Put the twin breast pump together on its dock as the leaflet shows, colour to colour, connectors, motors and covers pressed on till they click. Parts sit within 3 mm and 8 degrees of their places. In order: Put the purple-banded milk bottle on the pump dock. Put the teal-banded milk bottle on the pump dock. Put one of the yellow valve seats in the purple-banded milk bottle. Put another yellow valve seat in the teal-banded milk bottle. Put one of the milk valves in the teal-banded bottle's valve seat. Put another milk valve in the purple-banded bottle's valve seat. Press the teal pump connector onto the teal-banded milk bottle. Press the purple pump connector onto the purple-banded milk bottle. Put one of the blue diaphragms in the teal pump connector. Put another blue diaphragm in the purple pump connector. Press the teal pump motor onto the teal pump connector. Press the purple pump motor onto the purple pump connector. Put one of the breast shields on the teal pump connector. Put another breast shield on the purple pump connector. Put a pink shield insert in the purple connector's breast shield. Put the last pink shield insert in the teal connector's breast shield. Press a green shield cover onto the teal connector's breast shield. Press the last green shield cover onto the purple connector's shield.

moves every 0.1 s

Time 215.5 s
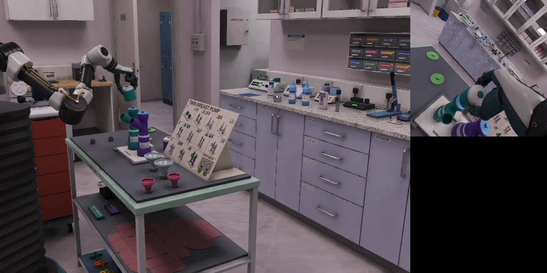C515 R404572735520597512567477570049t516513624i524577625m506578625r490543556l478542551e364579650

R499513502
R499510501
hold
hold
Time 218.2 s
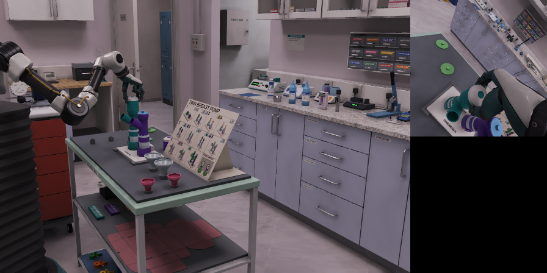C515 R409585738501600499569501572049t515513624i524577625m506578625r490543556l478542551e361584664

R496517499497499503500
R496521499496499504500
R498521499
R499519499
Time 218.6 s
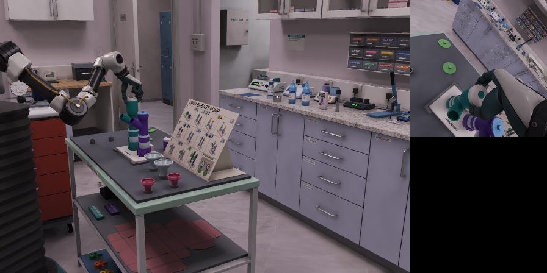C515 R408586738499600497568502573049t515513624i524577625m506578624r490543556l478542551e361584666

R500513498499501501500
R501506499500501500500
R501499500500501499500
R500494501501500498500
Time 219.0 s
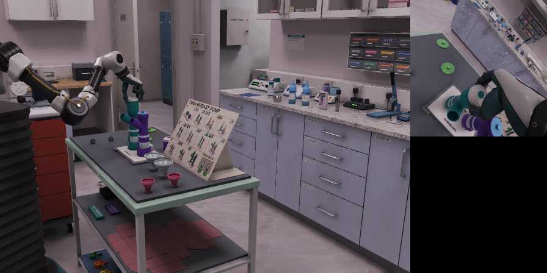C515 R409585738500600498569501572049t514513624i524577625m506579624r490543556l478542551e361584665

R498493501
hold
hold
hold
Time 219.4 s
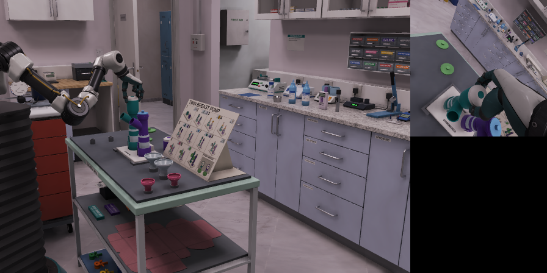C515 R409584738501600499569500572049t514513624i524577626m506579625r490543556l478542551e361584664

hold
hold
R500500500
R499502501499500499500
hold
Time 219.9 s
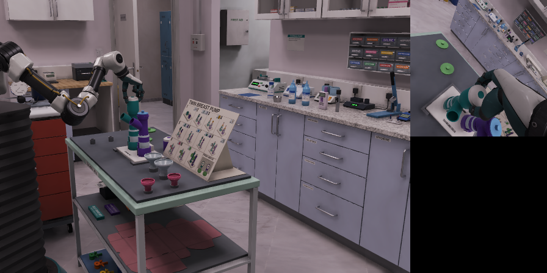C515 R409585738501600498569500572049t514513624i524577626m506579625r490543556l478542551e361584665

R498499501
hold
hold
Rt502521497i499490499m500490498
R499498500t499500500i500499500m500499500
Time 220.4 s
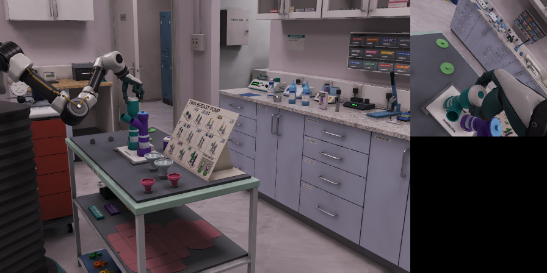C515 R409585738502600498569501573050t514513624i524578626m506579625r490543556l478542551e360585665

Rt500498500i500502500m500502500
Rt500496500i500504500m500504500
R499498500500499500500t501491500i500510500m500511500r500499502l500499501
Rt501486499i499515499m500516500r500496504l501497503
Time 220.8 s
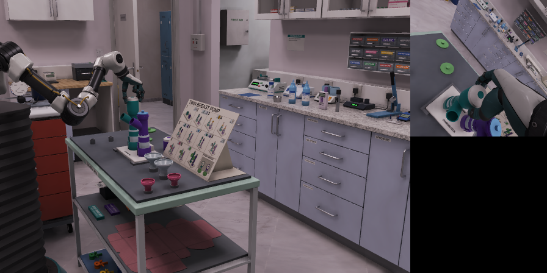C515 R409585738502600498568501573065t515506624i524585626m506587625r490543557l478542551e360585665

Rt501491500i499511500m500509500r500499505l501498506
Rt500497500i499505500r500499503l501499504
Rt500502500r500501505l500500502
R498499500t500502500i500499500m500499500l500500502
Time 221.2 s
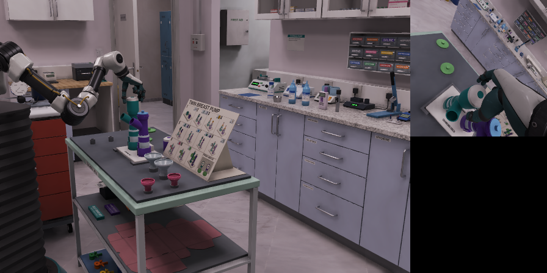C515 R409585738502600498568501573077t515500624i523593626m506593625r490541562l478540556e361584665

hold
R498498499r500500502
Rl500500502
Rr500499501
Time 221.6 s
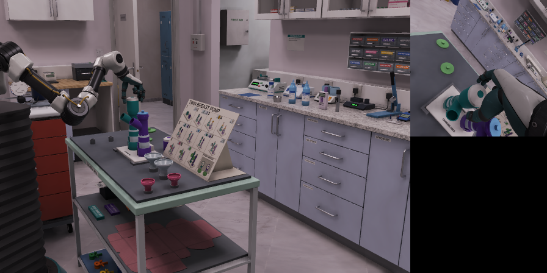C515 R409585737502600498568501573076t515501624i523592626m506593625r490541565l478540559e361584664

Rr500499501
Rl501500501
R499494500t500497500i500503500m500503500
R499485500
R499475500t500498500
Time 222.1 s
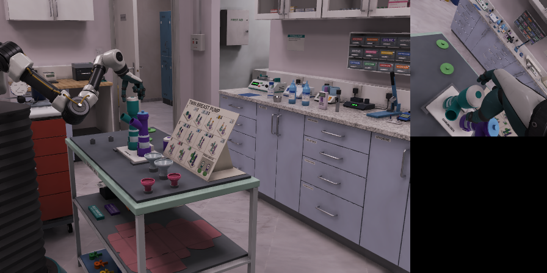C515 R409582737502600498568501573082t515498624i523595626m506595625r490540566l479540559e362583665

R498470501
R498469501
R498472501501500500500
R499476500
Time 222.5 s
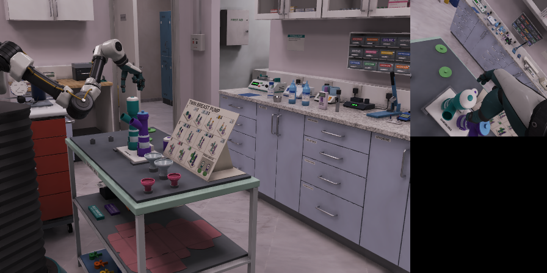C515 R409571738502600499568500573082t515498624i523595626m506595625r490540566l479540559e365579670

R499480499
R499486499
R498492500
hold
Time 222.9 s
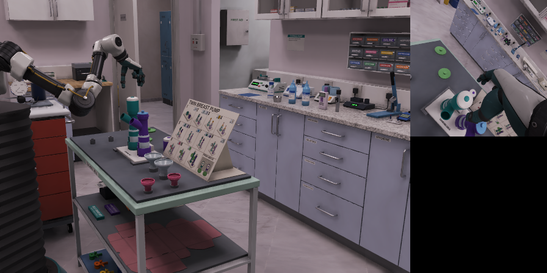C515 R409566738502600499568500573082t515498624i523595626m506595625r490540566l479540559e366576672

hold
hold
B502501501
B508506504
B517513509
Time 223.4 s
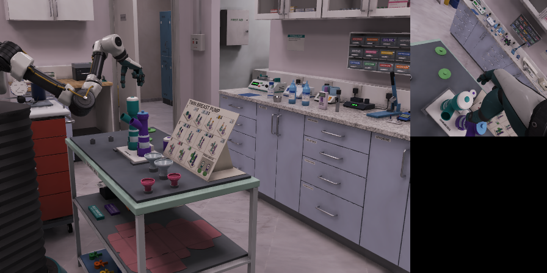C515 R409566739502600499568500573082t515498624i523595626m506595625r490540566l479540559e366577675

B526520514
B533525518
B539530521
B543534524
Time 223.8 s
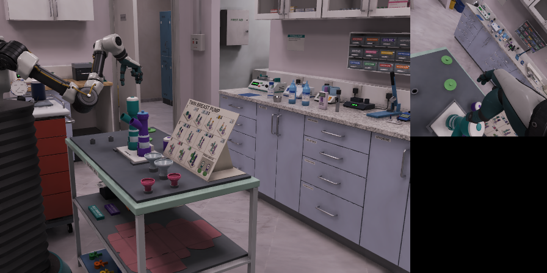C515 R403566763502600499564500577082t515498624i523595626m506595625r490540566l479540559e363577697

B546536525
B547536526
B545535525
B542533524
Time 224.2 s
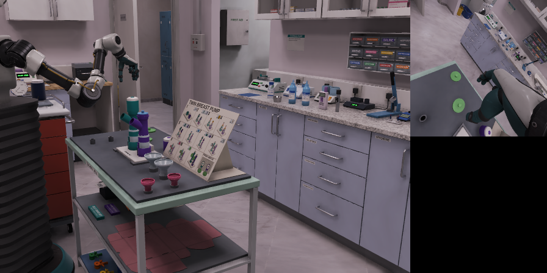C515 R393566797502600499559500581082t515498624i523595626m506595625r490540566l479540559e359577727

B537528520
B531523517
B523518513
B514511508
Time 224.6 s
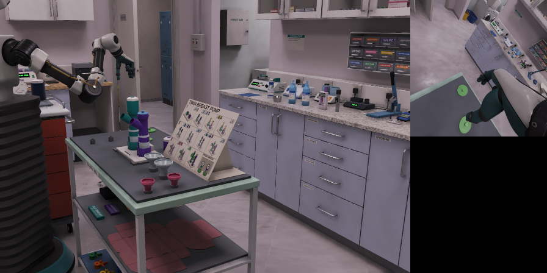C515 R384567821502600499554500584082t515498624i523595626m506596625r490540566l479540559e355576748

B506504503
hold
hold
hold
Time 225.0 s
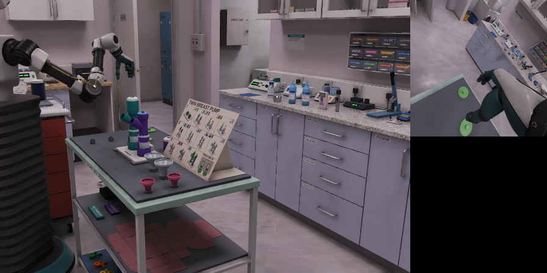C515 R384566822502600499554500584082t515498624i523595626m506596625r490540566l479540559e354576750

hold
hold
hold
hold
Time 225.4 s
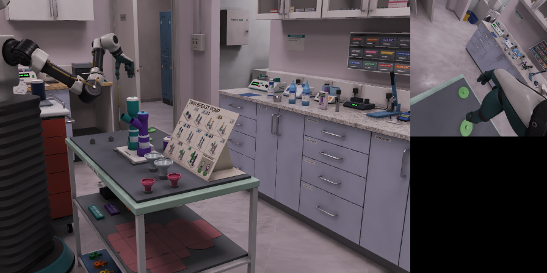C515 R383566823502600499554500584082t515498624i523595626m506596625r490540566l479540559e353577751

hold
hold
R500499499
R506505499499503500500
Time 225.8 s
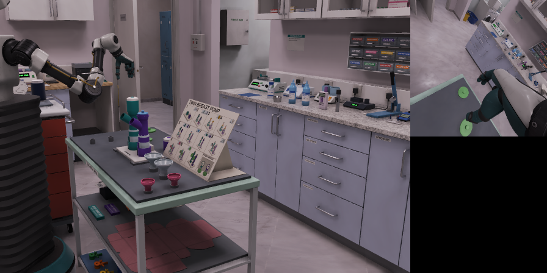C515 R384567823502600499554500584082t515498624i523595626m506596625r490540566l479540559e354576751

R515513497498507500500
R523521494497510500500
R529525490496511499500
R534529486495512498500
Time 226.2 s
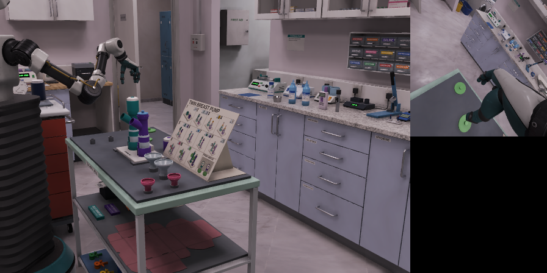C515 R393575820501600495564503577082t515498624i523595626m506596625r490540566l479540559e354578748

R536531483495513498500
R536533480495514497500
R536533478494513496500
R534532475493512495500
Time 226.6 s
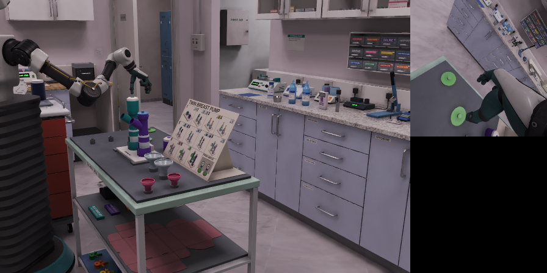C515 R408588812503599487577506564082t515498624i523595626m506596625r490540566l479540559e354579742

R533531472493512495500
R532531469492512495500
R532529466492511494500
R530527465492509494500
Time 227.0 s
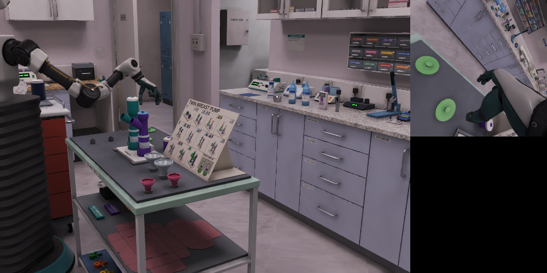C515 R422601800506597475586507550082t515498624i523595626m506596625r490540566l479540559e354580738

R529527462491509494500
R527525461491508494500
R526523459490508493500
R525522458490507493500
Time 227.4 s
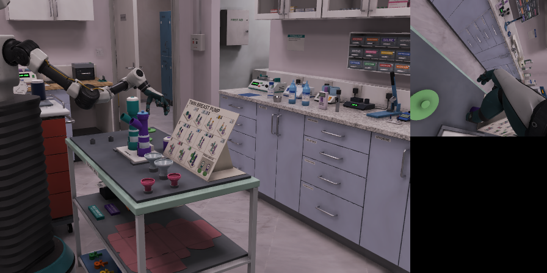C515 R434612784510592462592506538082t515498624i523595626m506596625r490540566l479540559e355580732

R523521457490507493500
R520519458491505494500
R518516459491504494500
R515513464492504495500
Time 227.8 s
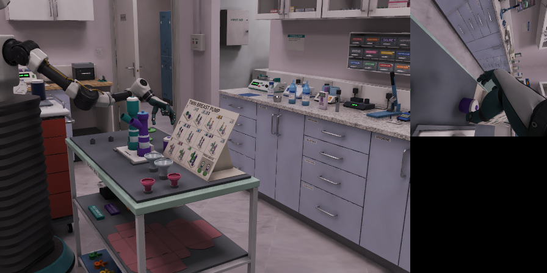C515 R443621766514585450595502531082t515498624i523595626m506596625r490540566l479540559e355580727

R511512469493503496500
R509510473494502497500
R507508477495501497500
R505507483497501498500
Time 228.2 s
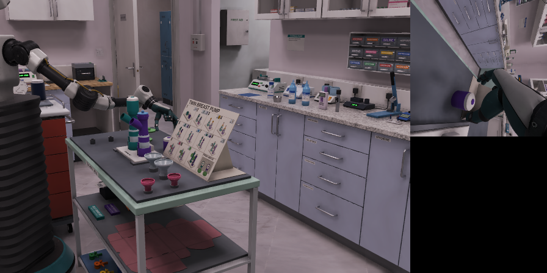C515 R448625755516580442596500527082t515498624i523595626m506596625r490540566l479540559e355580724

R502506488498501499500
R500503494
hold
hold
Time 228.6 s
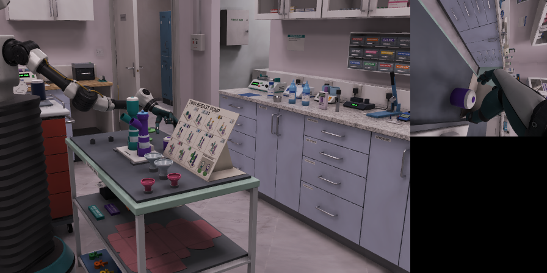C515 R449628751516579441596500526082t515498624i523595626m506596625r490540566l479540559e354580724

hold
hold
R501509493t500507500i500496499m500495500
R503519486
R503523482t500507500i500496500m500495500
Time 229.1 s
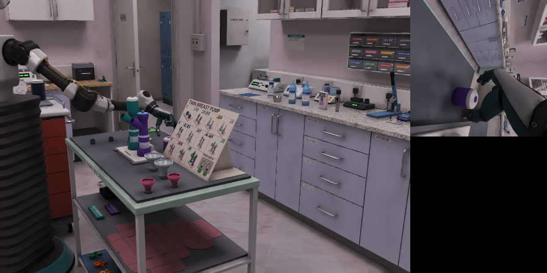C515 R450631749516579440597500526074t515503624i523592625m506592625r490540566l479540559e354581724

R503518485t500506500i500494500m500495500
R501510491t500506500i500493500m500495500
R499503496500499499500t500506500m500495500
R499499499t500505500i500494500m500495500
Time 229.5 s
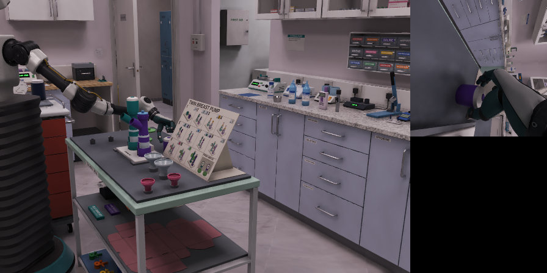C515 R451637745516579441596500527061t515510624i523585625m506586625r490540566l479540559e353582724

R499498499t500505500i500494500m500495500
R499499499t500499500i500494500m500495500
Ri500495500m500495500
Ri500501500m500495500
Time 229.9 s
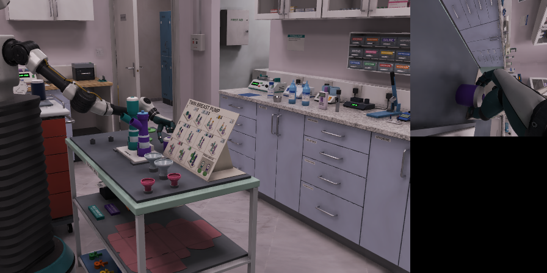C515 R451638744517579441596500527054t515510624i523579625m506581625r490540566l479540559e353582723

Rt500501500i500501500m500500501
Rt501517499i500494500m500495499r500500499l500500499
Rt502531495i499486499m500488497r500500497l500500497
Rt503540490i499481497m499481494
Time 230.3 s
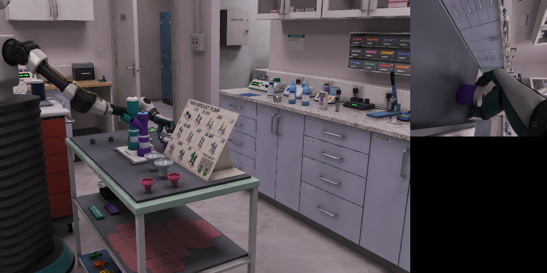C515 R451638744517579441596500527050t515514624i524579625m506580625r490540564l479540558e353582723

Ri498481496r500500497
R499497500t504539489i498478496m499479494r500500497l501501498
Rl501501498
Rr500500497l501501498
Ri498479495r500500497l500500498
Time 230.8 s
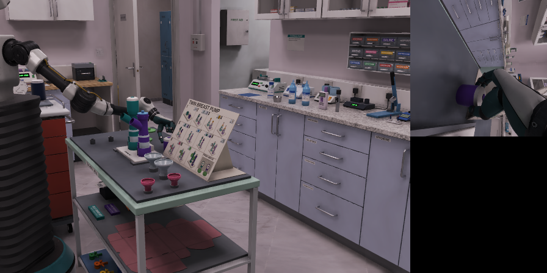C515 R451637744517579441596500527049t515514625i524578626m505579625r490540561l479541555e353582723

hold
Rt504540488m500480494r500501497l500500498
R498496501
R497490507
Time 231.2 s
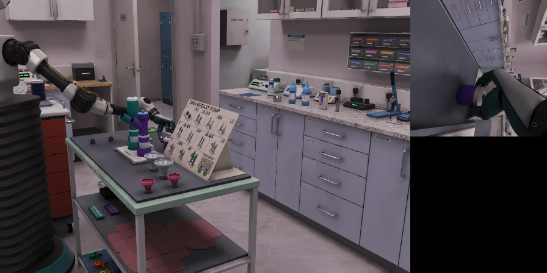C515 R451637745517579441596500527049t515514625i523577625m506579625r490541557l479541552e353582723

R496482515501499501500t503540488r499501499l500501499
R495475525504496502500
R494472533506494503500
R492471540507491504500r500502499
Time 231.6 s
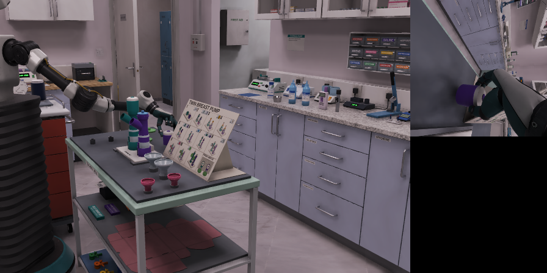C515 R450630754518582445595501532049t515514625i523578625m506579625r490542556l478542552e354580723

R490468545509488505500
R487467546509486505500
R485466546509485505500
R482466544508485505500
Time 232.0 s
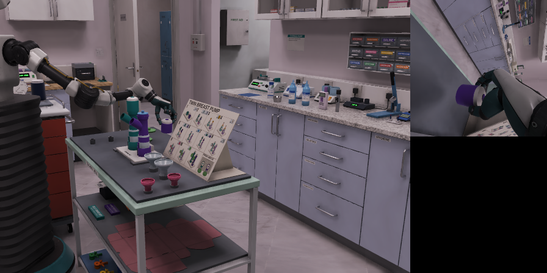C515 R446618772521589459587502548049t515514625i523578625m506579625r490543556l478542551e357577724

R480465543507484505500
R477466541507482504500
R475465539507482504500
R473465537506481503500
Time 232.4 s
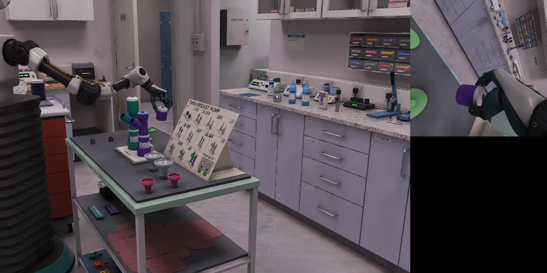C515 R437605790524593473573501568049t515514625i523578625m506579625r490543556l478542551e360573724

R471465535505481503500
R468466533505481502500
R466467530504481502500
R465468527503480501500
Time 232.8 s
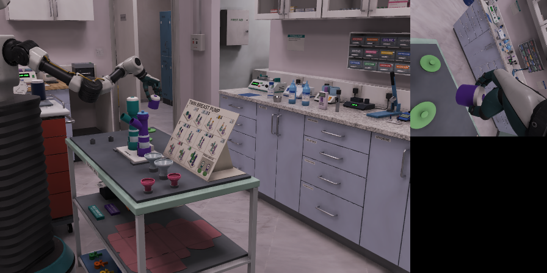C515 R425592804526595485552499585049t515514625i523578625m506579625r490543556l478542551e362570724

R465469524503480501500
R463470522503480500500
R461471520502480500500
R460472517502480499500
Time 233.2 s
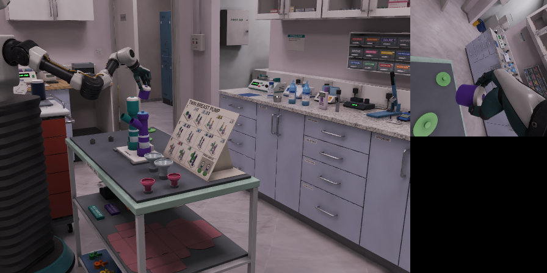C515 R411581814529596496526496596049t515514625i523578625m506579625r490543556l478542551e363566724

R460474514502481499500
R459475512501480498500
R459476510500480498500
R459478507500480498500
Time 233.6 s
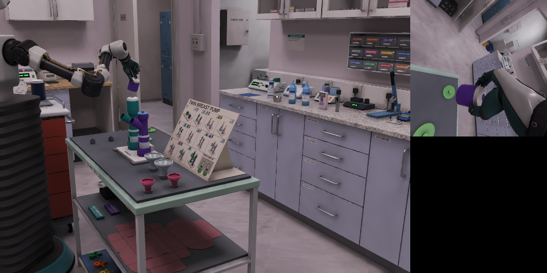C515 R395571819531595506499494600049t515514625i523578625m506579625r490543556l478542551e365563724

R459479505500481497500
R459481503500481497500t502540488
R459483502500482497500
R462485500500483497500
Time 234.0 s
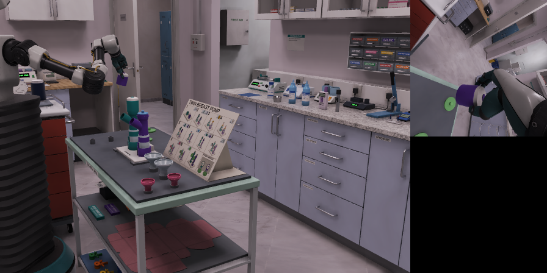C515 R379564821533593515472495596049t514514625i523577625m506579625r490543556l478542551e366560723

R466487498499484497500
R471490497499486497500
R475492498499489497500
R478494498499490498500
